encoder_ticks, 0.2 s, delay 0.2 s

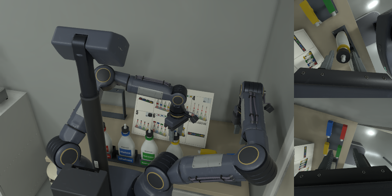R joints -69 -37 -65 97 -54 99 70, 298 -475 1138, 0 0 -100, -94 -33 0, 52. L joints -35 61 45 76 -46 81 -36, 323 -210 1061, 0 0 -100, -84 54 0, 46. Torso joints 571. Base. Camera -577 -304 1891, 80 20 -57, 24 -97 -1
1262,1628,1307,3150,1434,3177,2850,52,1654,2741,2556,2913,1526,2968,1634,46,571,0,0,2048

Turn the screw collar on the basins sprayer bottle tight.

1262,1628,1307,3150,1434,3176,2850,52,1596,2699,2437,2915,1621,2919,2197,46,571,0,0,2048
